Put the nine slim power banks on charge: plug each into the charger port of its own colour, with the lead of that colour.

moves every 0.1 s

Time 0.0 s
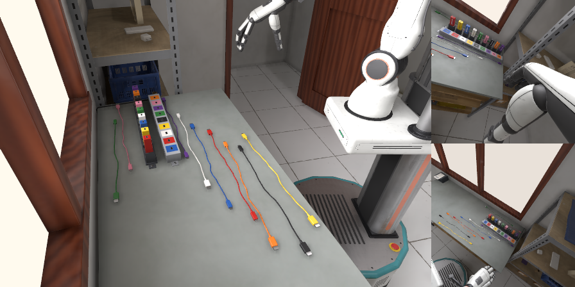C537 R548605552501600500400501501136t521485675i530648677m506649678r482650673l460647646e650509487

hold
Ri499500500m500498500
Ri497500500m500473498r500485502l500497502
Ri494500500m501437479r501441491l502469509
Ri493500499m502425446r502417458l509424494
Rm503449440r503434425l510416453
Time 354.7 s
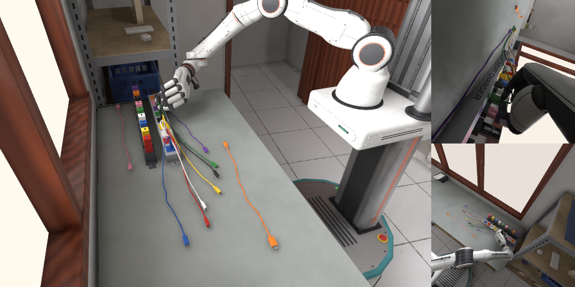C537 R442646501415535460542500409000t524554655i526579658m509562605r486557594l470556585e552553519

Rt501507496i501492496m500500499r500500498l500500499
Rt502516491i503483490m500500496r500500496l501500496
Rt504524485i505475484m500500495r500500496
Rt504521488i505478486m500500495r500500496l501501496
Rt504523487i505477485m500500495r500500496l501501496
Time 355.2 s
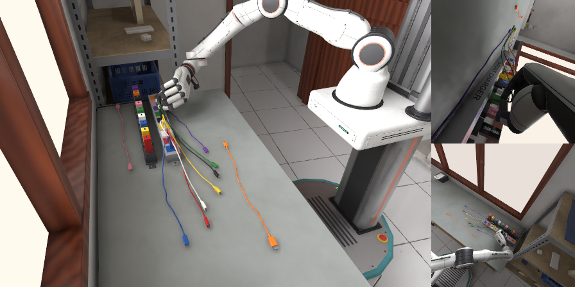C537 R442646501415535460542500409000t525557653i526576656m509562599r486557589l470556580e552553519

Rm500500496r500500496
Rm500500496r500501496l500501497
Rm500500496r499501496l500501497
Rm500500496r499501496l500501497
R501502500499500500500m500500496r499501497l500501497
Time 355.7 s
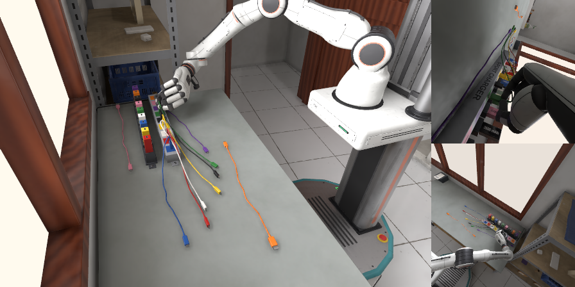C537 R442646501415535460542499409000t525557653i526576656m509562592r486558582l470558575e552553519

R501503500498500499500
R501505500498500499500m500502498r500502498l500501498
R501507500498500500500
R502509500498500500500
R502510499498500499500m500500499r499502499
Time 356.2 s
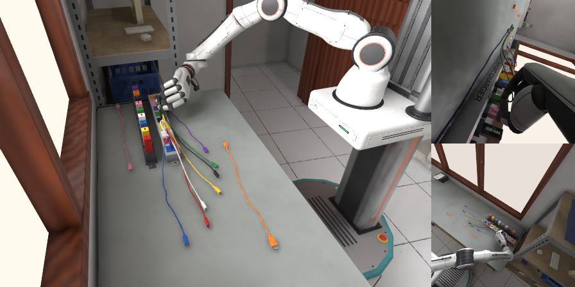C537 R442646501415534459542496409000t523558653i526577656m509564590r486560580l469559572e552555520

R501509499
hold
hold
hold
R502504499t504520489i504479487m500500501r500500501l500500501
R502502499t502509495i502490493m500499507r501497504l501499502
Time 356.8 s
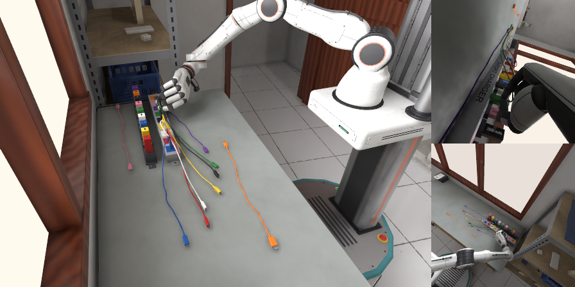C537 R442647501416535459542495409000t524558653i527577656m509564590r485560580l468559573e551556520

R502501499t501497500i500502499m500497511r500497509l501498506
R502500499t501493501i499507500m500499509r500498507l501498506
R502499499t501492502i499507501
R502498500t501493502i499506501m499500503r500500503l500499502
R503497501i500501500m499500503r500500503l500500502
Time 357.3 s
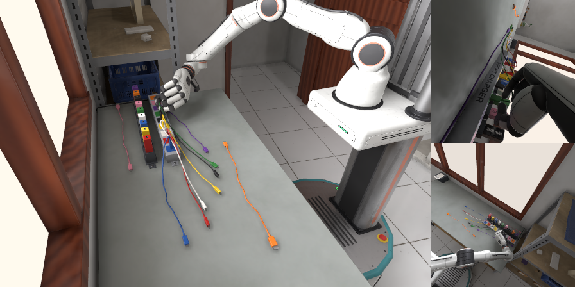C537 R443647501416535459542495409004t524548655i525585657m509561601r486557590l469557580e552556520

R505497501t500500501i500499500m500500503r500500503l500500502
R504498501t500502500m500500503r500500503l501500502
Rm500500503r500500503l501500502
Rl501500502
Rl500499502
R502499500
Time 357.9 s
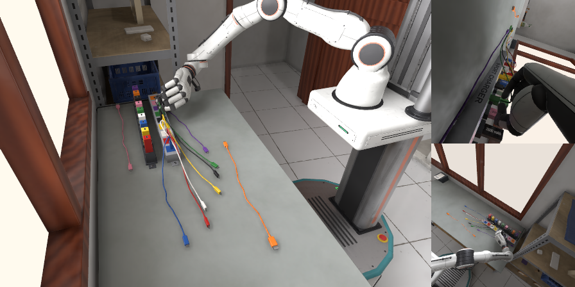C537 R443647502416534459542495409002t525550655i525584657m509561605r486557594l470556584e552555520

R504498501
R509496503l501500501
R520489508
R531483512500501499500t500497500i500502500
R535480509498504494500t500495500i500504500
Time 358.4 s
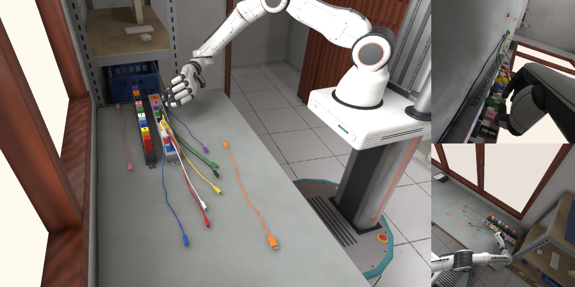C537 R451643505415535460541495409002t525549655i525585657m509561605r486557594l470556585e556548522

R533483502497506490500i499504500
R525490493496508487500
R517496488496510485500
R513499485496510485500
R512500485496509486500
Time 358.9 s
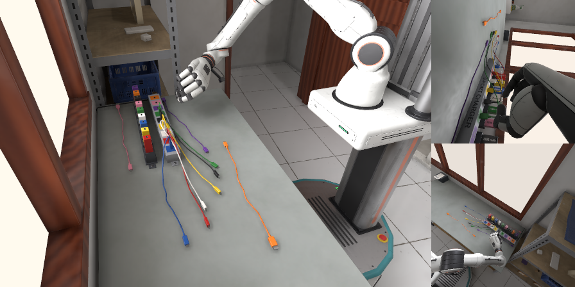C537 R463639503420552471522480405009t525545655i525589657m509561605r486557594l470556585e564531518

R512500485496510486500
R512500486496510485500
R512500486496510485500
R511500486496510486500
R511500486496510486500
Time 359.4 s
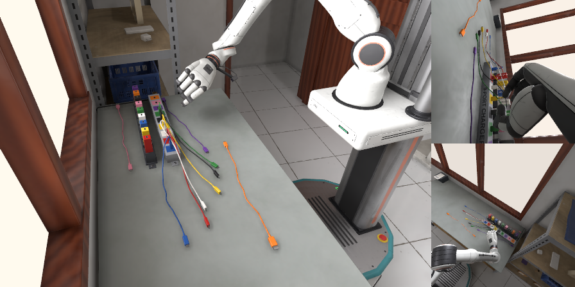C537 R470641496432570480497470405009t525545655i525589657m509561605r486557594l470556585e568522511

R512500487496510486500
R512500486496510486500
R511500486496510486500
R511500486496509486500
R511500487496510485500
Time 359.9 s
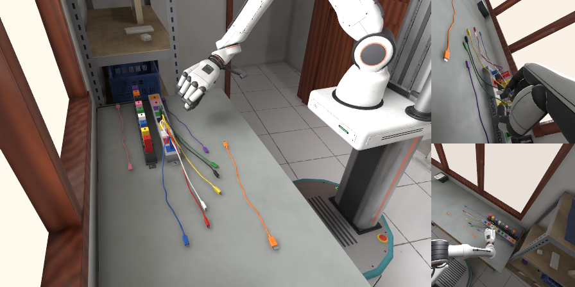C537 R476643489448584486472468410009t525545655i525589657m509561605r486557594l470556585e572515504

R511500487496510485500
R511500486496510486500
R510501486496510486500
R510504485496510486500
R507506484497510486500
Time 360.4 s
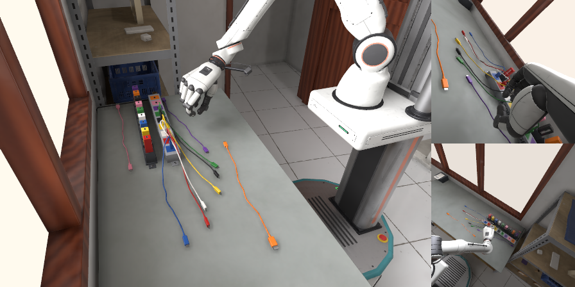C537 R483645481473595486445473421009t525545655i525589657m509561605r486557594l470556585e575511498

R505507482497510486500
R504509481496510486500
R504511481496511486500
R503511480496511486500
R502511479496510487500
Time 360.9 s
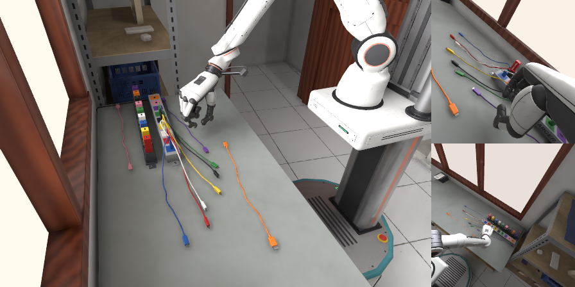C537 R486650472495598483426485434009t525545655i525589657m509561605r486557594l470556585e572512493

R503512480496510487500
R503512481497510487500
R502507486498508491500
R502503492499504495500
R502501497499502498500
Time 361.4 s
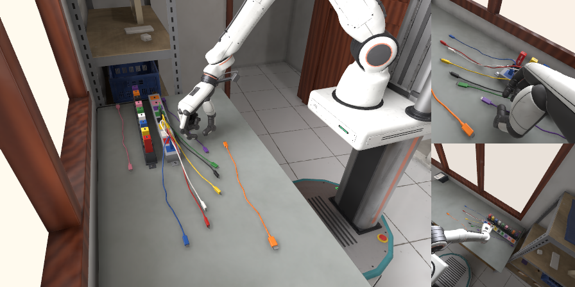C537 R488656462514596476414500449009t525545655i525589657m509561605r486557594l470556585e568514489

hold
hold
hold
hold
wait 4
R505501495
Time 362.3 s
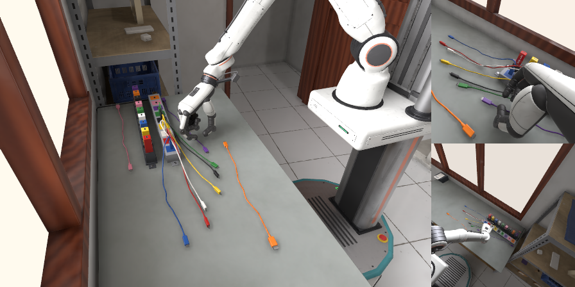C537 R488656462514596476414500449009t525545655i525589657m509561605r486557594l470556585e568515489

R509504488
R513509482500499500500
R513512481
R509512487
R504509495
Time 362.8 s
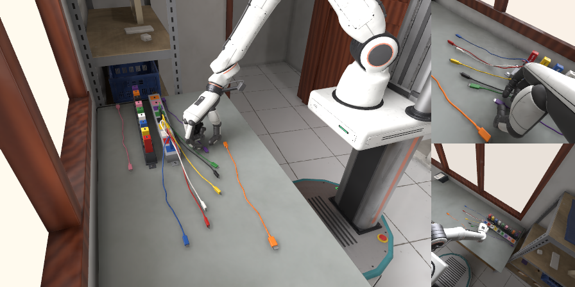C537 R493661454514596476414500449009t525545655i525589657m509561605r486557594l470556585e567515486

R502505500
R501501501500501500500
R501499500
hold
hold
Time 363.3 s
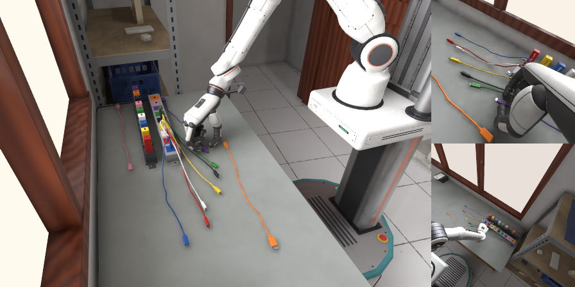C537 R493663454514596476414500449009t525545655i525589657m509561605r486557594l470556585e566516485

R501500500
hold
R501500500
R501500500
R501501500
R501501500
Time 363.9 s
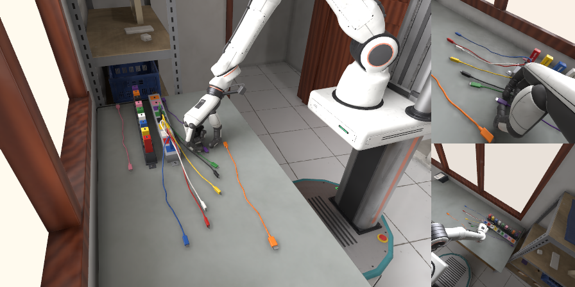C537 R493663454514596476414500449009t525545655i525589657m509561605r486557594l470556585e566516485

R501501500
R501501500
R501501500
R501501501
R501502501
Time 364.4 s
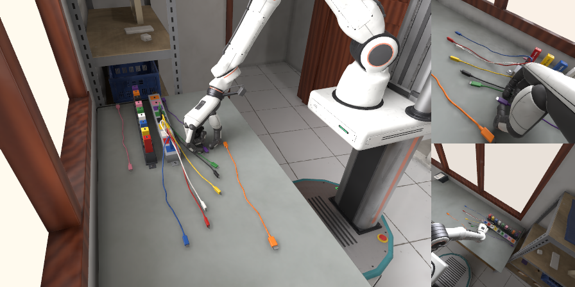C537 R493664454514596476414500449008t525545655i525589657m509561605r486557594l470556585e565517485

hold
R501499500
Rt499499500
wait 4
R501500500
R501501500t500503500i500497500
Rt500505500i501495500
hold
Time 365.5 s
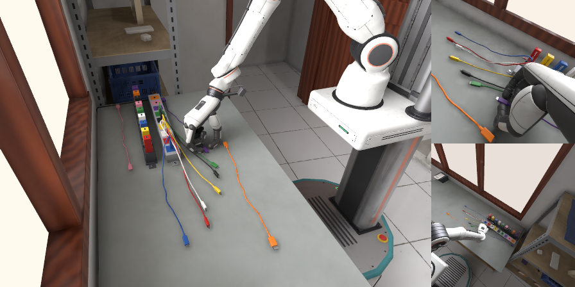C537 R493665454514596476414500449005t524547654i525586656m509561605r486557594l470556585e565517485

Rt500503500i501495500
Ri500495500
Rt500502500i500495500
Rt500503500i500499500
Rt500501499i500498498m500500499r500500499l500500499
